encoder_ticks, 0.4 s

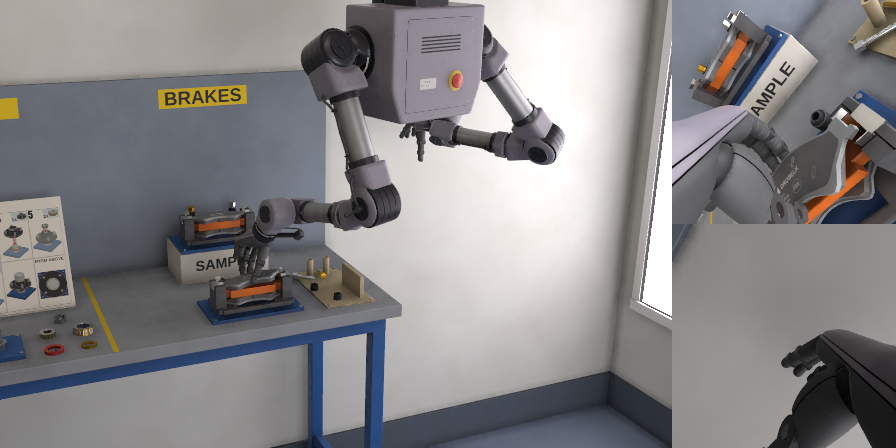R joints -28 35 127 -15 -45 53, 418 -400 1178, 42 -11 -90, 87 -22 43, 96, tips 15 -12 123, 26 105 124, 5 106 125, -16 106 122, -40 102 103. L joints -29 -4 108 -9 -41 -19, 301 277 943, 4 27 -96, -97 25 3, 41, tips 15 -18 124, 23 -73 125, 5 -74 125, -12 -42 56, -28 -40 51. Torso joints 714. Base. Camera -1526 1434 1783, 75 -59 -31, -62 -79 1
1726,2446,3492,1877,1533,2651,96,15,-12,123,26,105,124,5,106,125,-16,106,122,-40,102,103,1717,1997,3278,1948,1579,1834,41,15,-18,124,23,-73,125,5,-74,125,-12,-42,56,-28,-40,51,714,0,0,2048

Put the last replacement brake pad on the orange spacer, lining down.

1726,2445,3492,1877,1533,2650,96,15,-12,123,26,105,124,5,106,125,-16,106,122,-40,102,103,1716,1982,3258,1908,1610,1841,42,15,-17,124,23,-74,125,5,-75,125,-12,-41,56,-27,-39,52,714,0,0,2048
